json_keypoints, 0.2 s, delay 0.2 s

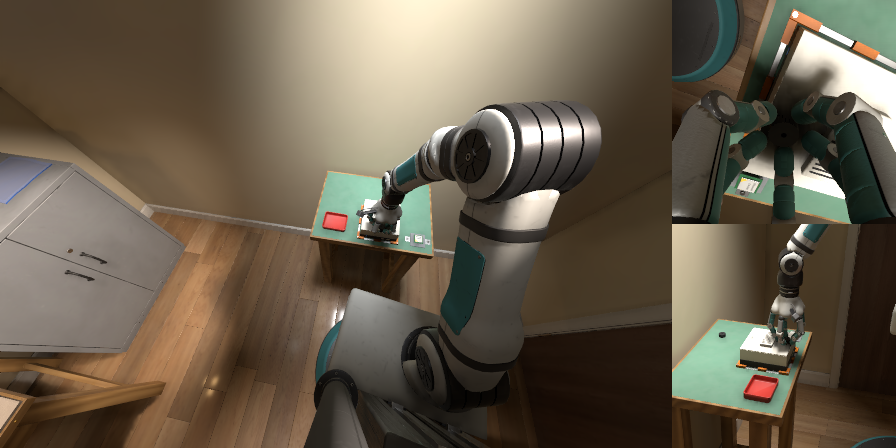R 474 177 84, 0 0 -100, 92 -38 0, 31, tips 0 -23 146, 23 -8 146, 14 19 147, -14 19 147, -22 -7 146. Camera 6 209 834, 48 16 -86, 31 -95 0
{"arm": {"points": [474.5, 176.7, 204.5, 450.6, 186.8, 84.5, 498.1, 167.0, 84.4], "thumb": [0.0, -23.5, 146.1], "index": [22.5, -7.5, 146.3], "middle": [13.9, 19.5, 146.5], "ring": [-14.0, 19.2, 146.6], "little": [-22.3, -7.1, 146.2]}}

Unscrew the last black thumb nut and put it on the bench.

{"arm": {"points": [474.8, 177.3, 204.6, 464.4, 195.8, 84.6, 484.5, 158.6, 84.6], "thumb": [0.0, -19.5, 146.1], "index": [18.5, -6.5, 146.3], "middle": [10.9, 15.4, 146.5], "ring": [-11.0, 15.2, 146.6], "little": [-18.3, -6.1, 146.2]}}
